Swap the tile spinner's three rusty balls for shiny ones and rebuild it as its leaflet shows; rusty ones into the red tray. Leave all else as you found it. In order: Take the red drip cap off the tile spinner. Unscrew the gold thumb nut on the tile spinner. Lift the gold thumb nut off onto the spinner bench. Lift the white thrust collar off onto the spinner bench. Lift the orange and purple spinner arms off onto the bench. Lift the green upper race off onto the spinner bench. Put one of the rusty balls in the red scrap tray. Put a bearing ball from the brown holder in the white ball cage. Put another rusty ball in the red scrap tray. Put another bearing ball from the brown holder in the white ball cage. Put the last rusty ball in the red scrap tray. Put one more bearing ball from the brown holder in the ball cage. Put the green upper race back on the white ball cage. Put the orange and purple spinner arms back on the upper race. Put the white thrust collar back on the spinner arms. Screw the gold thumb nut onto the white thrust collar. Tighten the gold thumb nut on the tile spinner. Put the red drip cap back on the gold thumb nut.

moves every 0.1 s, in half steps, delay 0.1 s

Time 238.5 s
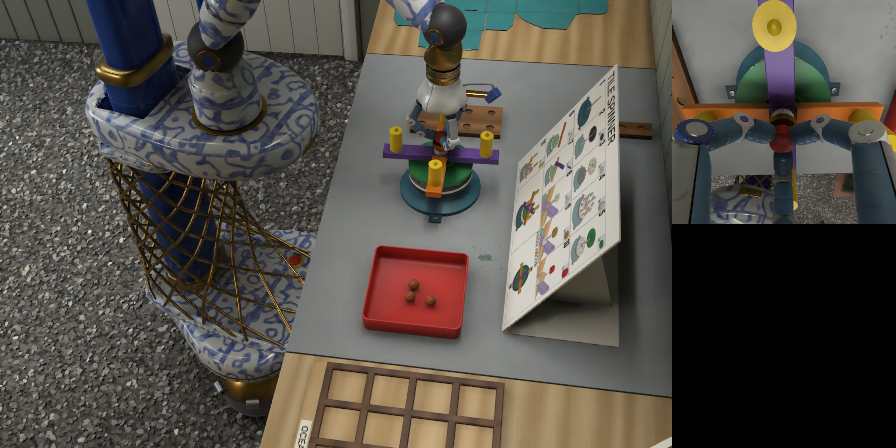C547 R528775556500600500433500426016t500483632i512507632m485508632e464677593

hold
hold
R502506499
R502508499
R500510500
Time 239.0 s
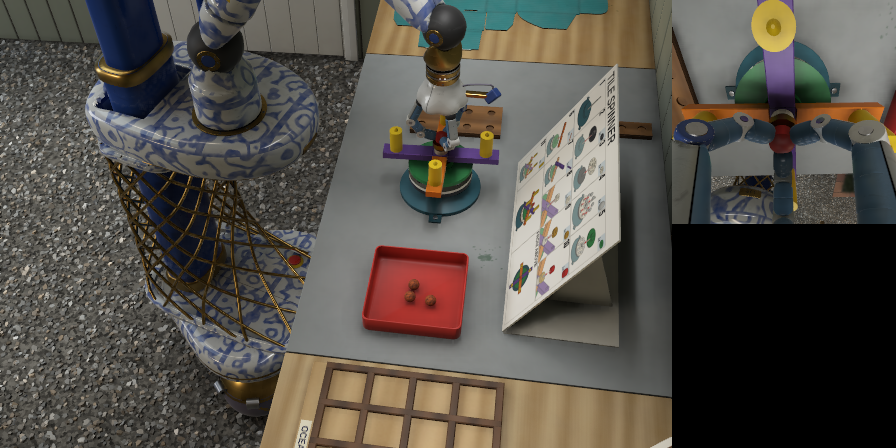C547 R528775556500600500433500426016t500483632i512508631m485508631e464677593

R500512500i488492491m514494491
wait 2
R500506500
R500502500
R500498500
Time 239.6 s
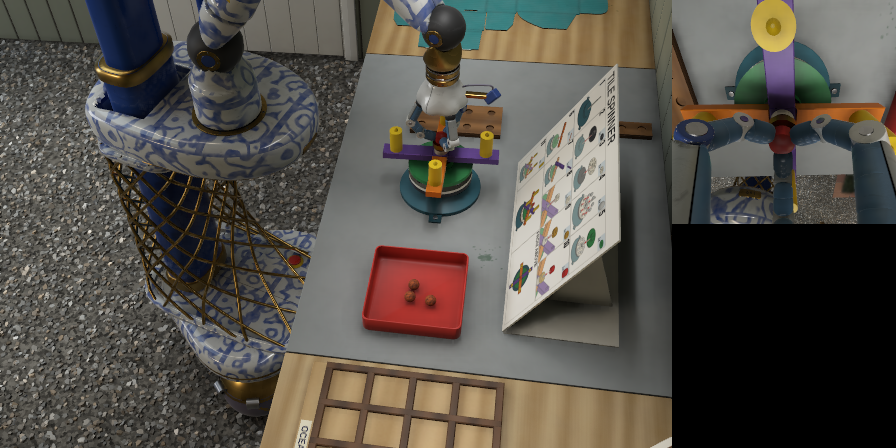C547 R528775556501600500433500426017t500483631i512508631m485508631e464677593

R500496500
hold
R502496499
hold
hold
R500500500
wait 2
